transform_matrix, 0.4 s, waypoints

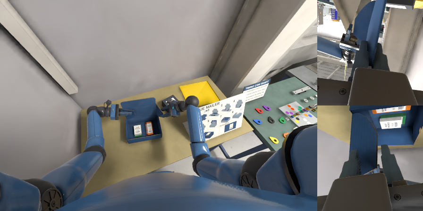R 513 -80 1050, 18 68 -71, -98 5 -19, 35. L 546 143 1045, 4 -97 -26, 100 3 3, 10. Base. Head -6 56. Camera 101 -6 1759, 56 -6 -83, -10 -99 0
right matrix: 0.094 -0.980 0.175 0.513 -0.728 0.052 0.684 -0.080 -0.679 -0.192 -0.708 1.050; gripper: 0.035
left matrix: 0.016 0.999 0.039 0.546 0.258 0.034 -0.966 0.143 -0.966 0.026 -0.257 1.045; gripper: 0.010
base: 0.000 0.000 0.000
head: -0.105 0.977

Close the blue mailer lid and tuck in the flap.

right matrix: 0.328 -0.876 0.354 0.465 -0.639 0.070 0.766 -0.053 -0.696 -0.477 -0.537 1.017
left matrix: 0.318 0.935 0.155 0.516 0.292 0.058 -0.955 0.141 -0.902 0.349 -0.255 1.036; gripper: 0.000
head: -0.103 0.977
